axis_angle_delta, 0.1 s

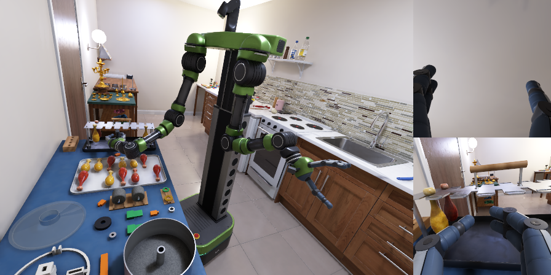R 529 -350 126, -27 -96 -2, -96 27 0, 21, tips 0 -20 145, 12 19 146, -12 18 146. L 192 731 341, 22 97 8, 2 7 -100, 126, tips 0 75 145, 12 -74 147, -12 -74 147. Base. Camera 864 795 652, -65 -66 -39, -75 65 15

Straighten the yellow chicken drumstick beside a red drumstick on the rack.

right position: 5.8 -3.6 -0.2; rotation: 0.00 0.01 1.00 9.3; thumb: 0.0 0.0 0.0; index: 0.0 -0.1 0.0; middle: 0.0 0.0 0.0
left position: 0.0 0.0 0.0; rotation: 0.98 -0.04 0.17 0.1
base: 0.0 0.0 0.0
